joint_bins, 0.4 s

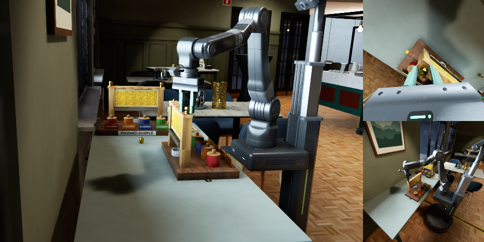R joints -39 31 71 0 78 -5, 505 274 256, 0 0 -100, 69 -72 0, 32. Torso joints 448. Base. Camera 820 1559 503, -22 -95 -22, -98 21 4

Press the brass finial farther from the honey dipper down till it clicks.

128 125 122 128 137 128 75 128 128 128 128
